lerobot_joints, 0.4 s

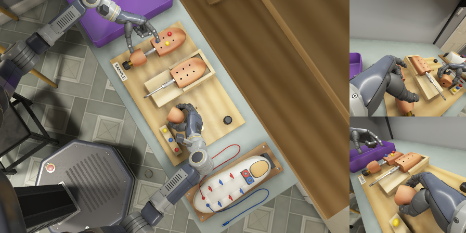R joints 20 36 -36 61 71 -66 -12, 558 -26 49, -31 63 -71, 89 45 0, 49, tips 15 13 124, 24 76 125, 6 77 125, -10 40 62, -21 39 56. L joints 49 52 -51 53 98 -71 -11, 599 238 132, -15 -80 -58, -98 18 0, 59, tips 15 3 124, 15 -97 125, 6 -44 74, -10 -40 66, -21 -39 60. Torso joints 573. Base. Camera 421 -196 1329, 10 13 -99, 83 -56 1
{"right_j1.pos": 20.4, "right_j2.pos": 36.3, "right_j3.pos": -36.2, "right_j4.pos": 60.6, "right_j5.pos": 71.4, "right_j6.pos": -65.6, "right_j7.pos": -11.9, "right_grip.pos": 51, "right_thumb_x.pos": 14.7, "right_thumb_y.pos": 12.6, "right_thumb_z.pos": 124.4, "right_index_x.pos": 24.0, "right_index_y.pos": 76.5, "right_index_z.pos": 125.0, "right_middle_x.pos": 6.1, "right_middle_y.pos": 77.3, "right_middle_z.pos": 125.0, "right_ring_x.pos": -9.7, "right_ring_y.pos": 40.0, "right_ring_z.pos": 61.7, "right_little_x.pos": -20.6, "right_little_y.pos": 39.5, "right_little_z.pos": 55.6, "left_j1.pos": 48.6, "left_j2.pos": 51.8, "left_j3.pos": -50.8, "left_j4.pos": 53.0, "left_j5.pos": 98.0, "left_j6.pos": -71.2, "left_j7.pos": -11.5, "left_grip.pos": 62, "left_thumb_x.pos": 15.0, "left_thumb_y.pos": 3.5, "left_thumb_z.pos": 124.4, "left_index_x.pos": 15.4, "left_index_y.pos": -97.3, "left_index_z.pos": 125.1, "left_middle_x.pos": 6.1, "left_middle_y.pos": -43.9, "left_middle_z.pos": 74.0, "left_ring_x.pos": -9.9, "left_ring_y.pos": -40.2, "left_ring_z.pos": 66.1, "left_little_x.pos": -21.5, "left_little_y.pos": -38.9, "left_little_z.pos": 59.8, "t1.pos": 573.0, "forward.pos": 0.0, "left.pos": 0.0, "turn_left.pos": 0.0}

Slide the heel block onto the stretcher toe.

{"right_j1.pos": 20.7, "right_j2.pos": 36.7, "right_j3.pos": -36.2, "right_j4.pos": 62.2, "right_j5.pos": 70.9, "right_j6.pos": -66.5, "right_j7.pos": -10.1, "right_grip.pos": 36, "right_thumb_x.pos": 17.0, "right_thumb_y.pos": 42.8, "right_thumb_z.pos": 118.3, "right_index_x.pos": 22.6, "right_index_y.pos": 61.1, "right_index_z.pos": 122.1, "right_middle_x.pos": 5.8, "right_middle_y.pos": 62.9, "right_middle_z.pos": 121.1, "right_ring_x.pos": -9.7, "right_ring_y.pos": 40.4, "right_ring_z.pos": 58.3, "right_little_x.pos": -20.7, "right_little_y.pos": 39.5, "right_little_z.pos": 53.2, "left_j1.pos": 48.6, "left_j2.pos": 51.8, "left_j3.pos": -50.8, "left_j4.pos": 53.0, "left_j5.pos": 98.0, "left_j6.pos": -71.2, "left_j7.pos": -11.5, "left_grip.pos": 61, "left_thumb_x.pos": 15.2, "left_thumb_y.pos": 3.4, "left_thumb_z.pos": 124.0, "left_index_x.pos": 15.6, "left_index_y.pos": -97.1, "left_index_z.pos": 124.8, "left_middle_x.pos": 6.1, "left_middle_y.pos": -43.9, "left_middle_z.pos": 74.1, "left_ring_x.pos": -9.9, "left_ring_y.pos": -40.4, "left_ring_z.pos": 66.1, "left_little_x.pos": -21.1, "left_little_y.pos": -39.1, "left_little_z.pos": 59.8, "t1.pos": 573.0, "forward.pos": 0.0, "left.pos": -0.1, "turn_left.pos": 0.0}
